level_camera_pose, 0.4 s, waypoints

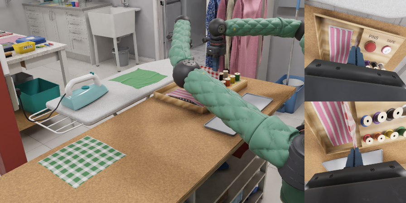R 297 534 1511, -1 100 0, 68 0 73, 2. L 142 534 1656, -1 100 -1, 68 1 73, 2. Base. Camera 706, -2 42 91, 100 5 0
R574633628499600500568500573002 L536634664499600499568501573002 B500500500

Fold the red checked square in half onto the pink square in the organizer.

R574638628499600500568500573004 L536638665499600500568501573006
